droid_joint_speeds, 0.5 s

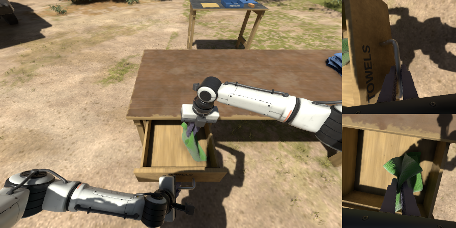R joints 70 26 -86 86 73 -77 59, 503 -86 834, 6 11 -99, 2 -99 -11, 11. L joints 39 21 -103 106 4 -67 13, 322 -29 693, 43 -28 -86, -89 -1 -45, 12. Torso joints 400. Base. Head 0 49. Camera 149 0 1366, 66 0 -75, 0 -100 0

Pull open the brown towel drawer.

[-0.02, -0.07, -0.05, -0.05, -0.01, 0.10, 0.03, 0.95, 0.00, 0.00, 0.00, 0.01, 0.00, 0.00, 0.00, 0.94, -0.002, 0.000, 0.000, 0.000, 0.00, 0.00]
